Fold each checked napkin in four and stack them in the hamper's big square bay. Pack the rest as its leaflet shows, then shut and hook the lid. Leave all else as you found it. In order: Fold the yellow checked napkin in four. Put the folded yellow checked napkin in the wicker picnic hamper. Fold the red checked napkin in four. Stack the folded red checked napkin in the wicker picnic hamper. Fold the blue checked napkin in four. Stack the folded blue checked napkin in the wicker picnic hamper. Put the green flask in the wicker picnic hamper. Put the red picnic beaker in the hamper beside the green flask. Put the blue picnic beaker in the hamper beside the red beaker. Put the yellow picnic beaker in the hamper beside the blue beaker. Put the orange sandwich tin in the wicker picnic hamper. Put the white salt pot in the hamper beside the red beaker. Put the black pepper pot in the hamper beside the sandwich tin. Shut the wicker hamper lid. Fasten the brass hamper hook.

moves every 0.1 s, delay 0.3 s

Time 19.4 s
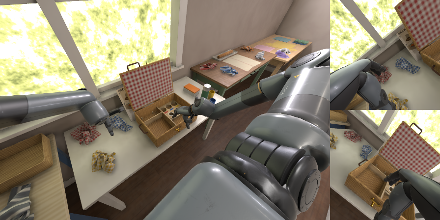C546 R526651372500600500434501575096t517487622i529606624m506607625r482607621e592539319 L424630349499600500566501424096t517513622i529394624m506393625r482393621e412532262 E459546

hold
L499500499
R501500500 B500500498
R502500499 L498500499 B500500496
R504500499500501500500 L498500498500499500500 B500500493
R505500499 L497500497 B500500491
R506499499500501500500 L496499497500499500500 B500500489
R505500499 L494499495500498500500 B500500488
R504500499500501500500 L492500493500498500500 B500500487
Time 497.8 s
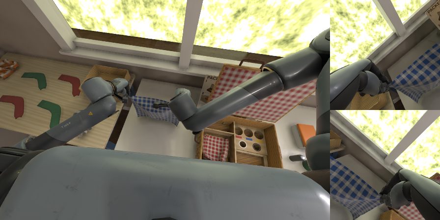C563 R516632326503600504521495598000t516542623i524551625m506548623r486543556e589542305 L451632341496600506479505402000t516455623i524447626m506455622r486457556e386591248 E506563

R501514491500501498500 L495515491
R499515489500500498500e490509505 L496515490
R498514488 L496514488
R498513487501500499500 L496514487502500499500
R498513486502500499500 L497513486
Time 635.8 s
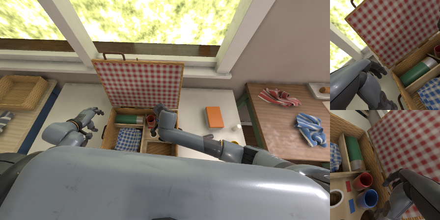C563 R494671328517598510448500585040t517508623i527585625m506543575r487541566e578614261 L409656314501599510495510401075t517499623i528408625m506407624r483407621e400585200 E506563

R540486481500498500500t500490500i501510500
R541487481e540484480
R540489482500499500500e539481480
R539491483500498500500
R539493483
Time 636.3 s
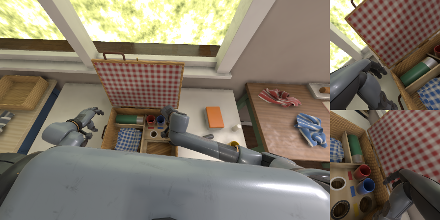C563 R505666323517598511446500584051t517500624i528593625m506543575r487541566e589611254 L409657314501599510495510401075t517499623i528408625m506407624r483407621e400585200 E506563

R540496483500499500500t500497500i500503500
R542499484t500492499i501508499
R544501483
R545502483e526462478
R545502483
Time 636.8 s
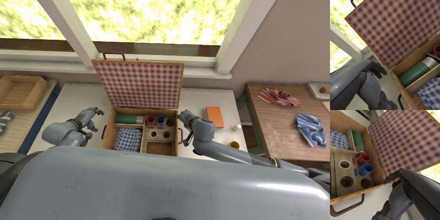C563 R530661312516598512444499583059t517495623i528598625m506543575r487541566e609599241 L409656314501599510495510401075t517499623i528408625m506407624r483407621e400584200 E506563

R547503483
R547504482
R547505482
R547506483
R546507485
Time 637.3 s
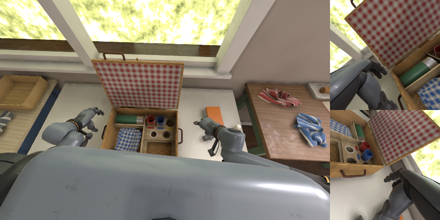C563 R555663303516598512444499583068t517489622i529604624m506543575r487541566e622578228 L409657314501599510495510401075t517499623i528408625m506407624r483407621e400585200 E506563

R544507486
R541507487
R538507489
R536508491
R533509492
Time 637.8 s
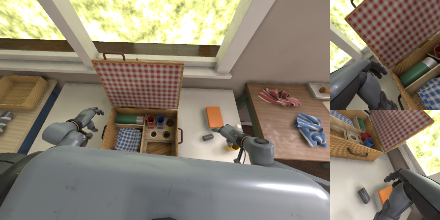C563 R579666294516598511443500582068t517489622i529604624m506543575r487541566e625562216 L409657314501599510495510401075t517499623i528408625m506407624r483407621e399585200 E506563

R529511494
R526513496
R523516498
R519517499
R511511499
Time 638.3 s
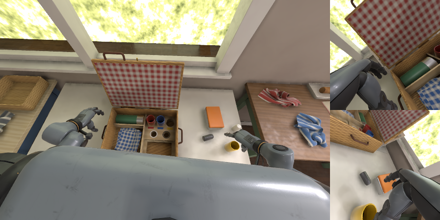C563 R597671290516598511444500583068t517489622i529604624m506543575r487541566e621562206 L409657314501599510495510401075t517499623i528408625m506407624r483407621e400585200 E506563

hold
hold
hold
hold
hold
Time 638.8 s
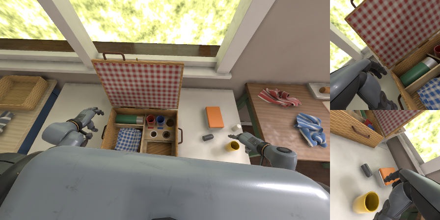C563 R604677289516598511444500583068t517489622i529604624m506543575r487541566e619568203 L409657314501599510495510401075t517499623i528408625m506407624r483407621e399585200 E506563

hold
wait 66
R501508501t500504501i500496501
R502515501
R502516500
R501515499t500504500i500497500
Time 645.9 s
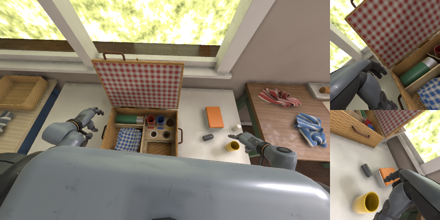C563 R604677289516598511444500583068t517489622i529604624m506543575r487541566e619568203 L409657314501599510495510401075t517499623i528408625m506407624r483407621e400585200 E506563

R500514500t500506500i500495500
R500512500
R500511500t500505500i500496500
R500511500t500502500i500499500
R500510500t500506501i500494501m500500499r500500499
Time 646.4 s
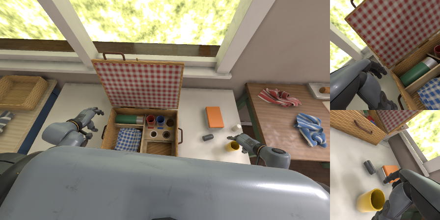C563 R605685289516598511444500583058t517496624i528597625m506543575r487541566e616576204 L409657314501599510495510401075t517499623i528408625m506407624r483407621e399585200 E506563

R500508499t500502500i500499500m500501500r500500501
R499504500t500505500i500496500r500500499
Rt500508500i500493500m500500497r500500497
Rt500499500i500501500m500500501r500500501
Rt499495500i500503500r500500502
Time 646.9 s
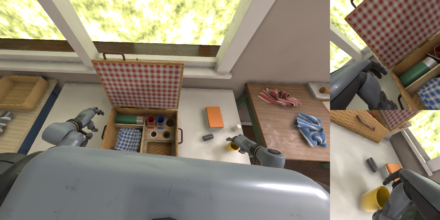C563 R605690289516598511444500583049t517502624i528592626m506543574r487541566e614581205 L409657314501599510495510401075t517499623i528408625m506407624r483407621e400585200 E506563

Rm500500502
Rt500502500i500499500
R501500500t500503500i500497500
hold
Rt500503500i500497500
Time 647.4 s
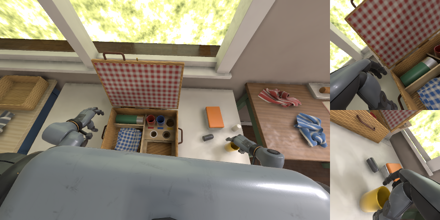C563 R605691289516598511444500583050t517502624i528591625m506544575r487541567e614581205 L409657314501599510495510401075t517499623i528408625m506407624r483407621e400585200 E506563

Ri500497500
Rt500503500
Ri500497500
Rt500502500
Rt500502500i500497500
Ri500497500
Rt500502500i500496500
hold
Rt500502500i500496500
Rt500502500i500495500
Rt500503500i500494500
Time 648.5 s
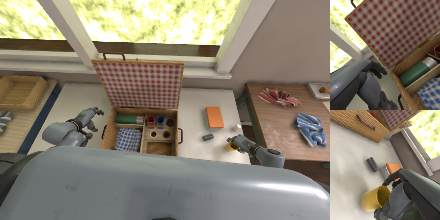C563 R605691289516598511444500583037t517509624i527581625m506544575r487541567e614581205 L409657314501599510495510401075t517499623i528408625m506407624r483407621e400585200 E506563

Rt500500499i500498500
Rt500505500i499495499m500500499r500500498
Rt500510499i499491498m500500497r500500497
Rt501512500i499489498
Rt501514499i499488498m500500497r500500497
Rt502514499i499488498m500500497r500500497
Rm500500497r500500497
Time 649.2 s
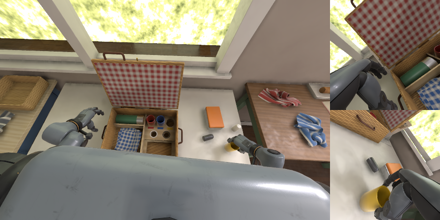C563 R605691289516598511444500583034t516510624i526577625m506544574r487541565e614581205 L409657314501599510495510401075t517499623i528408625m506407624r483407621e400585200 E506563

Rm500500497r500500497
R500499500
R500493500t502513499i499487498m500500497r500501497
R500487500
R499484500m500500497r500501498
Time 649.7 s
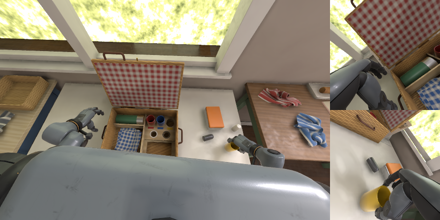C563 R605691289516598511444500583033t516511624i526577625m506544568r487541560e614581205 L409657314501599510495510401075t517499623i528408625m506407624r483407621e400585200 E506563

R499482499
R498478501t503513499m500501498r500501499
R494475502
R489473504
R485471505
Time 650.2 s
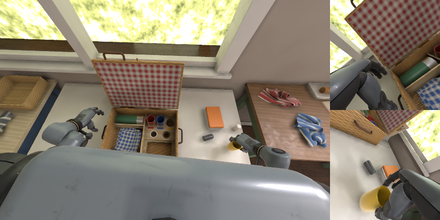C563 R605683289516598511444500583033t516511624i526577625m506544565r487542557e617575204 L409657314501599510495510401075t517499623i528408625m506407624r483407621e400585200 E506563

R481471506
R479472507
R478476508
R477481508
R476486509500501500500e508486522
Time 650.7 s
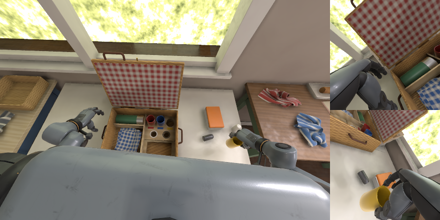C563 R597668292516598511444500583033t517511624i526577625m506545564r486543557e622561206 L409657314501599510495510401075t517499623i528408625m506407624r483407621e400585200 E506563

R475489509500503500500e507491523 Le499500500
R472490510500503500500
R469491511500503500500
R467492512500503500500
R466493512500503500500
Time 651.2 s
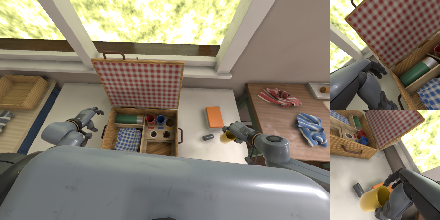C563 R584658296517598511446500584033t517511624i526577625m506545564r486543557e626552216 L409656314501599510495510401075t517499623i528408625m506407624r483407621e399584200 E506563

R465494512500503500500
R463494513500503500500
R463495513500503500500
R463496513500503500500
R464497514500503501500
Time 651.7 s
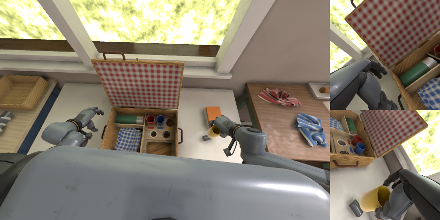C563 R565655303518598510451500587033t517511624i526577625m506545564r486543557e627561225 L409656314501599510495510401075t517499623i528408625m506407624r483407621e399584200 E506563

R465498514500503500500
R465499514e482535522
R465499515
R464501517
R463501517
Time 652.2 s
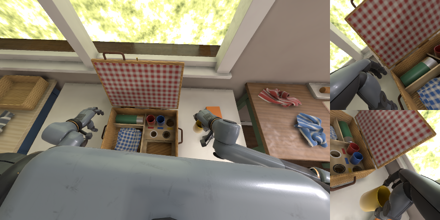C563 R545653310518598508456500590033t517511624i526577625m506545564r486543557e620583233 L409656314501599510495510401075t517499623i528408625m506407624r483407621e399584200 E506563

R463501517
R464502517
R467503517e474517525
R471503515e477513523
R477503513
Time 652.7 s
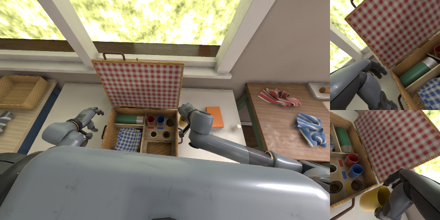C563 R526654320518598508457500590033t517511624i526577625m506545564r486543557e607600246 L409657314501599510495510401075t517499623i528408625m506407624r483407621e399584200 E506563

R482506511
R486514509
R490522508
R494530506
R496533504
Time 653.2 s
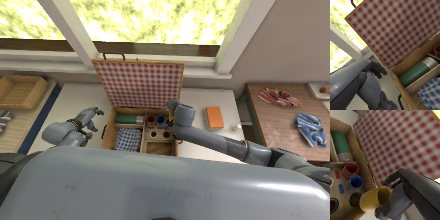C563 R512657327518598508457500590033t517511624i526577625m506545564r486543557e594608257 L409656314501599510495510401075t517499623i528408625m506407624r483407621e399584200 E506563

R498530501
R500524500e496502499
R500519500
R500516500
R500510500
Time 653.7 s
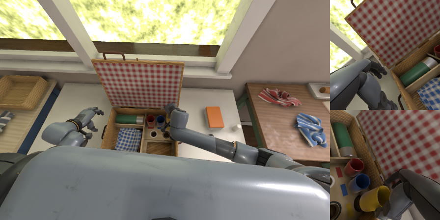C563 R509673329518598508457501590033t517511624i526577625m506545564r486543557e588611257 L409656314501599510495510401075t517499623i528408625m506407624r483407621e399584200 E506563

hold
hold
hold
R500501500
R500503501
